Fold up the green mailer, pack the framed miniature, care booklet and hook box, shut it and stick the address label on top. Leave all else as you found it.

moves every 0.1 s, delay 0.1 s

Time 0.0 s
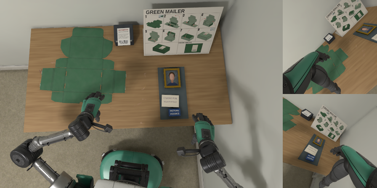C580 R561708246500600500513500599096t515488623i521606624m504606625r487607622l472604602e605707169 L453721272500600499487499401096t515512623i521394624m504394625r487393622l472396602e378710221

hold
R500495499e500501504 L500495499e502503503
R499487497501500500500e500500509 L500486498501500500500e506504507
R499478497e498495512 L500477497e509500507
R500473497e496492515 L499473497e512498507
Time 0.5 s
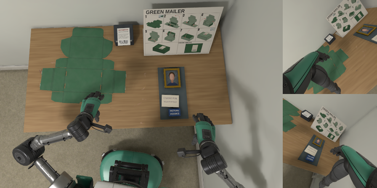C580 R561704245500600501513499599096t515488623i521606624m504606625r487607622l472604602e605708171 L453716271500600500487500401096t515512623i521394624m504394625r487393622l472396602e379711222

R500474499e494491516 L499474499e514497507
R500478502e494491514 L500477502e514495505
R501485503e494494511 L501485503e512498503
R501494503499500500500e495500509 L501495503499500500500e510503501
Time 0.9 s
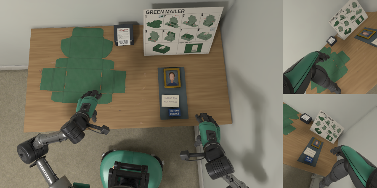C580 R561693245500600501513499599096t515488623i521606624m504606625r487607622l472604602e603704177 L453706271500600500487500401096t515512623i521394624m504394625r487393622l472396602e385709225

R500500502e496504507 Le506506501
hold
hold
L500498500
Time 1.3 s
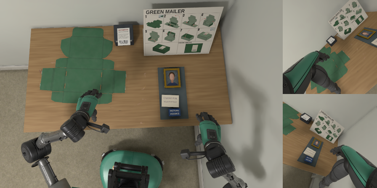C580 R561693246500600500513499599096t515488623i521606624m504606625r487607622l472604602e601705180 L453706272500600499487499401096t515512623i521394624m504394625r487393622l472396602e387711225

hold
B501503501
B503512504
B505525507
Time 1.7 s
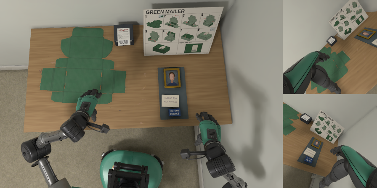C580 R560693246500600501513499599096t515488623i521606624m504606625r487607622l472604602e601704180 L452705272500600499487499401096t515512623i521394624m504394625r487393622l472396602e387711226

B507537510
B510547514
B512556517
B513561518
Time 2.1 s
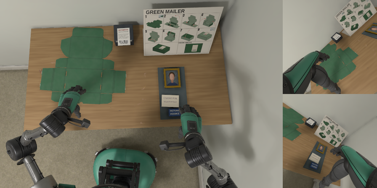C580 R540693255500600501510499600096t515488623i521606624m504606625r487607622l472604602e586704189 L431706276500600499490499400096t515512623i521394624m504394625r487393622l472396602e371710228

B513564518
B513564518
B512562518
B511556517
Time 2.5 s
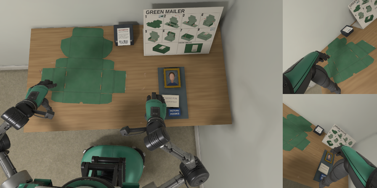C580 R507693267500600501504499600096t515488623i521606624m504606625r487607622l472604602e557704203 L398706283500600499495499400096t515512623i521394624m504394625r487393622l472396602e341711231

B510549514
R503500499500500500500 B509539511
B506527508
B503514505
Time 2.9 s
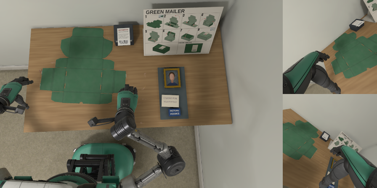C580 R483692274501600500500500600096t515488623i521606624m504606625r487607622l472604602e534704213 L373706286500600499499499400096t515512623i521394624m504394625r487393622l472396602e317711231

hold
hold
hold
hold
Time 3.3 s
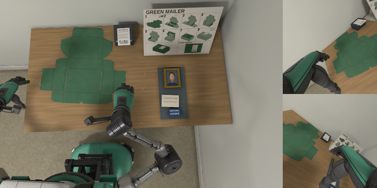C580 R482693274500600501500499600096t515488623i521606624m504606625r487607622l472604602e530704215 L372705286500600499500499400096t515512623i521394624m504394625r487393622l472396602e312711231

hold
hold
hold
R501502502501500500500 L501501503501500500500
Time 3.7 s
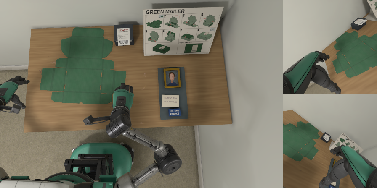C580 R481693275500600500500500600096t515488623i521606624m504606625r487607622l472604602e530704215 L371706286500600499500499400096t515512623i521394624m504394625r487393622l472396602e312710231

R497514519507499501500e506503490 L497512520508502499500e487503489
R493528537513497502500e509510486 L493524539515505498500e480512482
R491535546515496502500e507520490 L490531548518506497500e484525483
R491537548516496502500e505523493 L490532550519506497500
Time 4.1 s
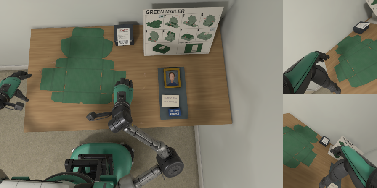C580 R480700285499599512497488599096t515488623i521606624m504606625r487607622l472604602e532706212 L370712297502599513496513401096t515512623i521394624m504394625r487393622l472396602e309712228

R492537548517496502500e502522496 L491532551520506497500
R493537546518496502500e502521495 L491532550520506497500
R492536546518497502500 L491532550520505496500
R492537547517497502500 L490533550520505496500
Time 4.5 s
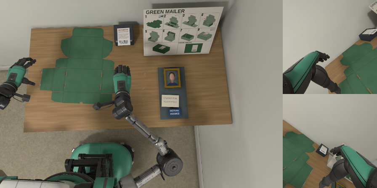C580 R476715306495594534492465593096t515488623i521606624m504606625r487607622l472604602e533715211 L366725319508592538488539409096t515512623i521394624m504394625r487393622l472396602e305724223

R491538548517496502500 L491534550520506497500
R492538548517496502500 L491534551520506497500
R492538548518496503500 L491533551520506497500
R492538548518496503500 L491534550520505497500
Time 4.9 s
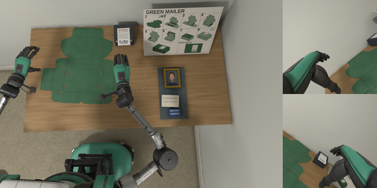C580 R473730327490583555489444582096t515488623i521606624m504606625r487607622l472604602e530725213 L363739341516578560484563424096t515512623i521394624m504394625r487393622l472396602e308734222

R492538547517496502500 L492534542517504497500
R492538546517497502500 L494536532513503498500
R492538539515497502500 L496534518508502499500
R494538530511498501500 L498532507
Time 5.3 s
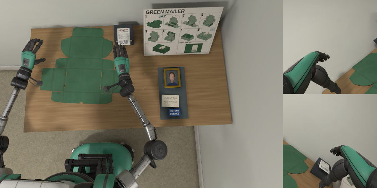C580 R469745347484568572487426566096t515488623i521606624m504606625r487607622l472604602e520739220 L360753357523563574482578440096t515512623i521394624m504394625r487393622l472396602e317741227

R497537517507499501500 L499519501
R499534506 L500507500
R500521500
R500508500
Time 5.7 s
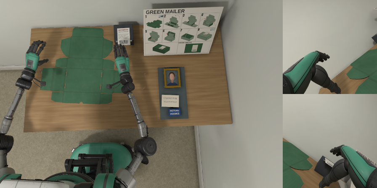C580 R468759354482562577487421560096t515488623i521606624m504606625r487607622l472604602e508751223 L360760358523562575481579441096t515512623i521394624m504394625r487393622l472396602e321745228

hold
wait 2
R500499499
hold
L499498500
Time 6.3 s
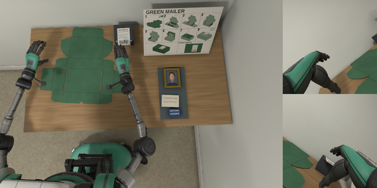C580 R468760354482561577487421560096t515488623i521606624m504606625r487607622l472604602e506753222 L360760358523562575481578441096t515512623i521394624m504394625r487393622l472396602e321745228

hold
hold
hold
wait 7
Le503506499
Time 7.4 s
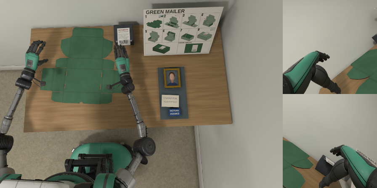C580 R468760354482561577487421560096t515488623i521606624m504606625r487607622l472604602e506753222 L360759358523562575481578441096t515512623i521394624m504394625r487393622l472396602e321744228

Le504507498
Le506509498
Le509510498
Le513516497
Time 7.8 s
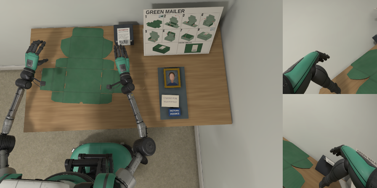C580 R468760354482561577487421560096t515488623i521606624m504606625r487607622l472604602e506753222 L360759358523562575482578441096t515512623i521394624m504394625r487393622l472396602e322747227

L500499500501500500500e519519497
L500500500e524521497
L499500500e521516498
L499501499e511509499
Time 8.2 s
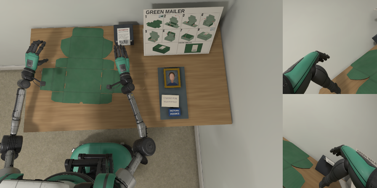C580 R468760354482561577487421560096t515488623i521606624m504606625r487607622l472604602e506753222 L360759358524562575482579441096t515512623i521394624m504394625r487393622l472396602e330754226

hold
hold
hold
R499510500 L500510501
R499521501 L499522501
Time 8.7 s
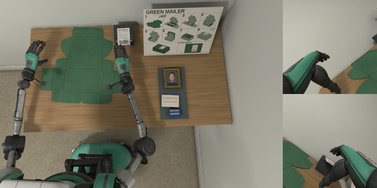C580 R468760354482561577487421560096t515488623i521606624m504606625r487607622l472604602e506753222 L360759358523562575482579441096t515512623i521394624m504394625r487393622l472396602e333756226

R498527501500500499500 L498528501
R498524501 L497525501
R499515500 L499516501
R501514501t501496499
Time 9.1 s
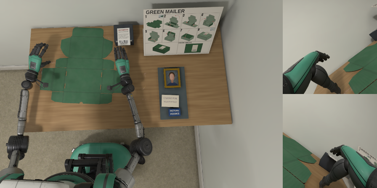C580 R467767354482561577486421559096t514491624i521606624m504606625r487607622l472604602e502757222 L359769358524561575482579441096t515512623i521394624m504394625r487393622l472396602e337759226

Rt502492498
Rt502490497
R500511503500501500500t502488497 L500504502t500503499
R500508498499501500500t502487496 L501505497499500500500t500503499
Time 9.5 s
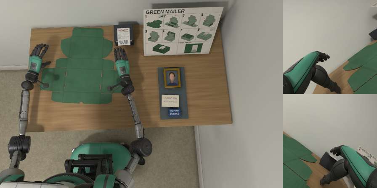C580 R467768353482562577486421560096t514495625i521606624m504606625r487607622l472604602e502757222 L359770358524561575482579441096t515510624i521394624m504394625r487393622l472396602e338759226

R500505492499500500500t503485495 L501505490498500501500t500504499
R500504485498500499500t503481494 L501505482497500501500e474504483
R500504478496500499500t503480493 L503504475496500501500t501510497e480509479
R500505475495500499500t502480493 L504504472495500501500t501512496
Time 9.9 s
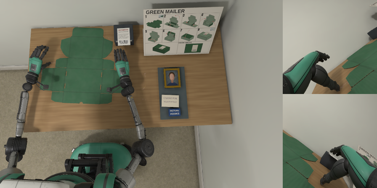C580 R467768351483564575485423562096t515496625i521606624m504606625r487607622l472604602e506757219 L359771355523564574481577439096t515505625i521394624m504394625r487393622l472396602e332760222

R501507471493499499500t502480493e526492482 L504504468493500502500t501513496
R501509466492499498500t502482493e529488480 L502506464492499503500t501513496
R501509463491499498500t502482493e529487479 L501507461492499503500t502513495
R500509462491499498500t501481492e526487479 L501507460491499502500t502514495
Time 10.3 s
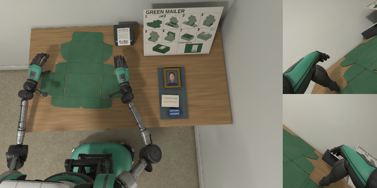C580 R468768338484570570484428568096t516491624i521606624m504606625r487607622l472604602e516754212 L360771341521570568480571433096t514507625i521394624m504394625r487393622l472396602e332768211

R499510462491499498500e524487479 L501508460491499502500t502514495
R500510462491499498500 L502508460491499502500t502515495
R500511462491499498500t501485493 L503509460491499503500
R500511462491499498500 L503509461491499503500t502516494
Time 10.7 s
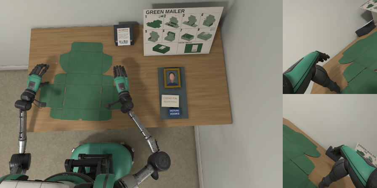C580 R467769322485578561481437575096t516486622i521606624m504606625r487607622l472604602e526747204 L360772324518578560479563425096t514509624i521394624m504394625r487393622l472396602e332775199

R500511462491499498500t501488494 L502509461491499502500t503516494
R500510462491500498500 L502510460491500502500
R499510462491500498500t501490495 L503510460491500502500t503515494
R499509463492499498500t501493497 L503510461492499502500
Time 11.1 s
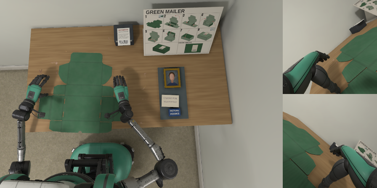C580 R468771307488585551479448582096t515482621i521606624m504606625r487607622l472604602e533740196 L361773308514585551478553418096t515512623i521394624m504394625r487393622l472396602e331777188

R500508467493499499500t501496498 L503509465493499502500
R500507472494500499500t501497499 L502509471494499502500
R500506480t501498499 L501508480t503510496
R500504488t501500500 L501506487499500500500t503508497
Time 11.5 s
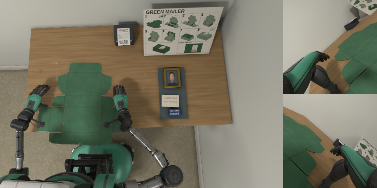C580 R468773293489590542477457587096t515480620i521606624m504606625r487607622l472604602e538733190 L362774293511590542477543413096t515517621i521394624m504394625r487393622l472396602e329778179

R500500495t502500500 L501502495t503506497
R500494500t502500500 L501496500t502506497
R500485505t502501501 L500487504t502503499
R500479506t500504502 L500479506t499495502
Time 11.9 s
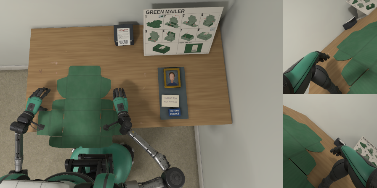C580 R468772290490591541477458588096t516482621i521606624m504606625r487607622l472604602e539730189 L362774290511591540476541412096t517522619i521394624m504394625r487393622l472396602e328778177

R500480505t499505502 L500480505t498491504
R500486504 L501485504t498492503
R499493502 L501492503
R500497501 L500497501t499497501
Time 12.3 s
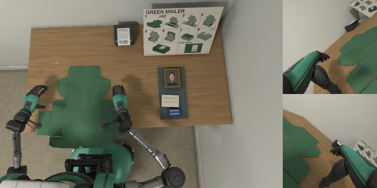C580 R468764292490591541477458588096t516487623i521606624m504606625r487607622l472604602e539729190 L362767292511591541477542412096t516515622i521394624m504394625r487393622l472396602e327777183

hold
hold
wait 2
R499501500 L500501500
hold
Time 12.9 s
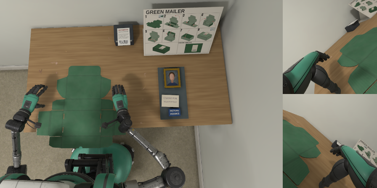C580 R468764292490591541477457588096t515487623i521606624m504606625r487607622l472604602e539729190 L362766292511591541477543413096t515513623i521394624m504394625r487393622l472396602e327776184

L500501500
hold
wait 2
B493501500
B479501500
